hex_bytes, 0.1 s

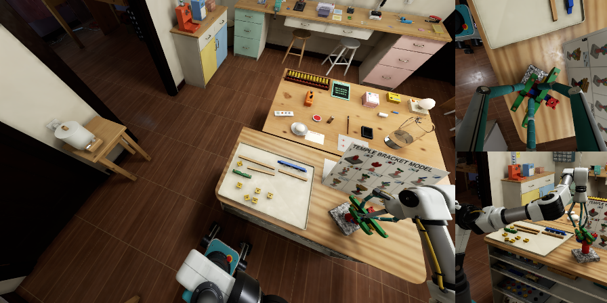R 604 731 88, 0 100 0, 93 0 38, 33, tips 0 -23 199, 19 11 199, -20 12 200. Base. Camera 933, -1 88 48, 100 1 0

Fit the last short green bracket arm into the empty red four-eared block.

8897878018018017C5CB7800800800800800800800800800800800800
